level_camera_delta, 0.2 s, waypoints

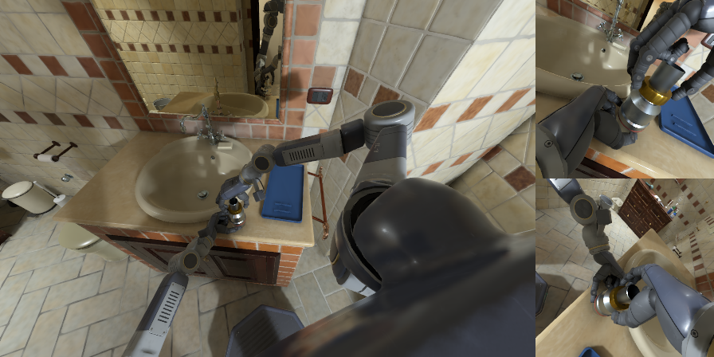R -117 547 353, 0 100 1, -99 0 -12, 56, tips 15 11 125, 24 82 126, 6 82 126, -10 40 66, -21 39 60. L -128 642 348, 77 50 40, 46 0 -89, 33, tips 15 -14 124, 15 -79 125, 6 -45 63, -10 -42 56, -22 -41 51. Base. Head -35 48. Camera 670, 0 75 67, 100 0 0

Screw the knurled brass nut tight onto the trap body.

R500500500500474500501t500500500i500501500m500500500r500500500l500500500 L500500500500500500485t503467492i503532491m500500500r500500500l500500500 B500500500
